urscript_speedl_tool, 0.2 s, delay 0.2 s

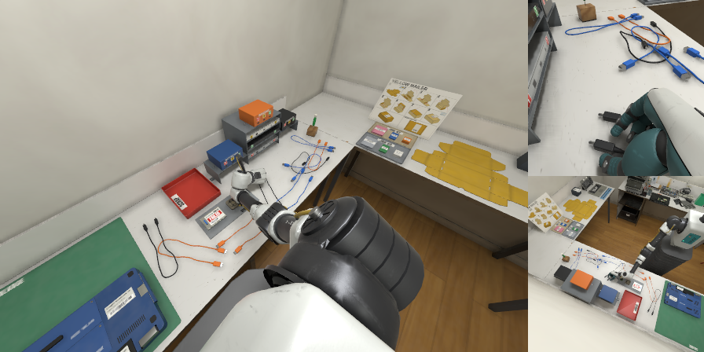R -44 725 660, -19 78 60, 95 0 31, 13, tips 15 27 125, 15 66 125, 7 43 74, -10 40 66, -22 39 60. Base. Head -50 48. Camera 748, 0 75 67, 100 0 0

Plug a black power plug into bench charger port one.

speedl(in_tool([-0.006, 0.000, 0.007, 0.00, 0.00, 0.00]), a=5)
rq_move(221)
set_thumb([0.000, 0.000, 0.000])
set_index([0.000, 0.000, 0.000])
set_middle([0.000, 0.000, 0.000])
set_ring([0.000, 0.000, 0.000])
set_little([0.000, 0.000, 0.000])
set_base([0.000, 0.000, 0.00])
set_head([0.00, 0.00])
